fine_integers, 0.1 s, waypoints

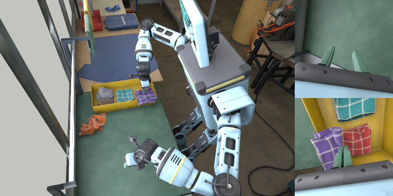R 353 -214 97, 1 1 -100, 4 -100 -1, 3. L 509 322 164, 33 -17 -93, -94 -12 -31, 49. Base. Camera 522 714 1086, -14 -65 -75, -98 19 2
35329,-21392,9703,-31357,-651,-102,257,50928,32160,16380,-22153,20144,-5525,4938,0,0,0

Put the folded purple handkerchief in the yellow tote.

34944,-22520,9317,-31333,-378,-105,0,50961,32096,16381,-22149,20323,-5389,4938,10,-25,-1
